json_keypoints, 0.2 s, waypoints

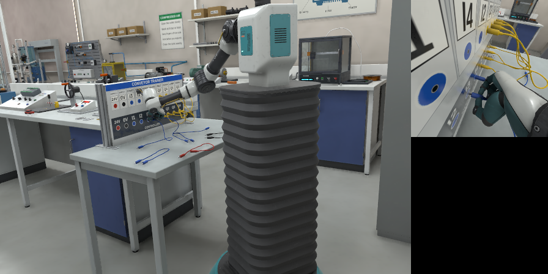R 263 -757 866, 24 -41 -88, -87 -49 0, 1, tips 18 35 106, 19 56 108, 7 45 62, -10 43 56, -22 42 51. Base. Camera 807 1181 1256, -40 -88 -25, -90 43 -6
{"arm": {"points": [234.7, -707.3, 971.7, 272.2, -751.8, 866.2, 253.7, -762.2, 866.2], "thumb": [18.2, 34.7, 106.1], "index": [18.8, 56.2, 107.7], "middle": [6.6, 45.4, 62.4], "ring": [-9.9, 42.9, 55.7], "little": [-21.9, 41.9, 51.1]}, "base": [0.0, 0.0, 0.000]}

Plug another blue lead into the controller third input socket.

{"arm": {"points": [236.4, -710.0, 970.3, 274.9, -757.1, 866.4, 257.3, -767.0, 866.3], "thumb": [19.2, 41.7, 102.1], "index": [19.8, 48.3, 103.7], "middle": [6.7, 45.5, 62.4], "ring": [-10.1, 42.5, 55.8], "little": [-21.6, 41.9, 51.2]}, "base": [0.2, 0.0, 0.000]}
